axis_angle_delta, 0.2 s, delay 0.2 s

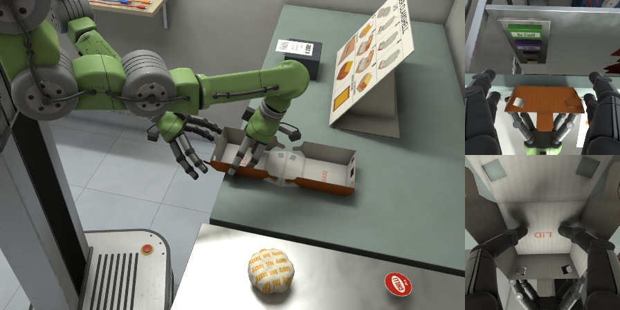R 461 -37 873, -32 10 -94, -32 -95 0, 42, tips 19 -28 146, 18 30 147, -18 79 144, -18 -76 145. L 364 -12 861, 73 -24 -64, 31 95 0, 126, tips 18 74 147, 18 -74 146, -18 -74 146, -18 74 147. Base. Camera 342 -836 1616, 8 73 -68, 100 -8 3

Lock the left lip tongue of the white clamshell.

right position: -0.2 -0.1 -0.7; rotation: 0.56 0.63 0.53 0.6; gripper: 4.3; thumb: 0.0 -0.1 0.0; index: 0.0 0.0 0.1; middle: 0.0 -1.0 0.5; ring: 0.0 1.0 0.4
left position: 0.9 2.6 0.3; rotation: -0.58 0.01 0.81 0.1; thumb: 0.0 0.0 0.0; index: 0.0 0.0 0.0; middle: 0.0 0.0 0.0; ring: 0.0 0.0 0.0
base: 0.0 0.0 0.0
